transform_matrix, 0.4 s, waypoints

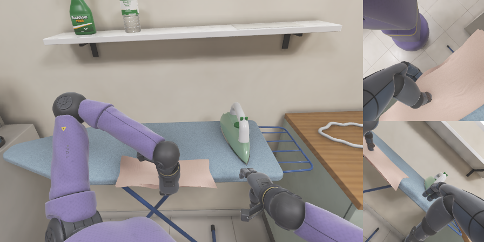R 575 59 902, 25 28 -93, 62 69 38, 83, tips 17 -11 104, 26 92 106, 7 92 106. L 448 289 884, 57 58 -58, 41 41 82, 12, tips 17 -27 106, 26 -54 107, 7 -54 107. Camera 143 -130 1420, 58 63 -51, 72 -70 -5
right matrix: -0.747 0.616 0.250 0.575 0.665 0.690 0.285 0.059 0.003 0.379 -0.925 0.902; gripper: 0.083; thumb: 0.017 -0.011 0.104; index: 0.026 0.092 0.106; middle: 0.007 0.092 0.106
left matrix: -0.708 0.411 0.574 0.448 0.706 0.406 0.580 0.289 0.006 0.816 -0.578 0.884; gripper: 0.012; thumb: 0.017 -0.027 0.106; index: 0.026 -0.054 0.107; middle: 0.007 -0.054 0.107

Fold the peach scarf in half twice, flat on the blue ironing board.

right matrix: -0.747 0.616 0.250 0.575 0.665 0.690 0.285 0.059 0.003 0.380 -0.925 0.902; index: 0.026 0.093 0.106
left matrix: -0.709 0.412 0.573 0.448 0.706 0.408 0.579 0.289 0.005 0.815 -0.580 0.884; gripper: 0.000; thumb: 0.017 -0.034 0.106; index: 0.026 -0.046 0.107; middle: 0.007 -0.046 0.107
